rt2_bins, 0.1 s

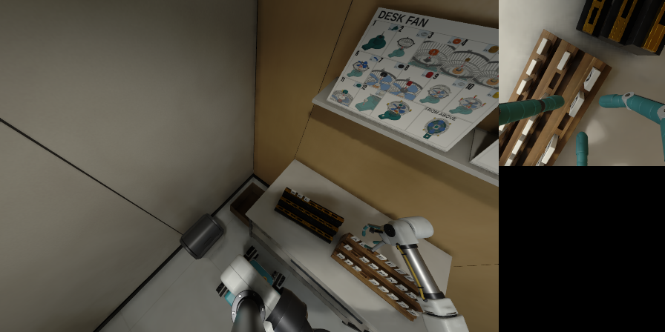R 564 -314 186, 0 1 -100, 100 1 0, 49, tips 0 -31 199, 27 15 199, -27 16 199. Base. Camera 34 37 1127, 41 38 -83, 67 -74 -1

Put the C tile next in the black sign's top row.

0 128 128 127 128 128 128 183 128 128 128 128 128 128 128 128 128 128 128 128
